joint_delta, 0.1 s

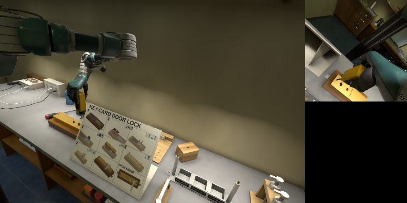R joints 87 34 -110 108 -65 84 61, 347 -75 259, 1 4 -100, -99 -10 -2, 36, tips 16 18 124, 21 70 125, 4 69 125, -13 68 122, -28 65 109. Torso joints 908. Base. Camera -179 -702 637, 84 33 -42, 41 -91 11

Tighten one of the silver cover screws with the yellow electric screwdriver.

R501502500499500502497485t499534490i499482494m500490497r500495499l500500500 B500500500
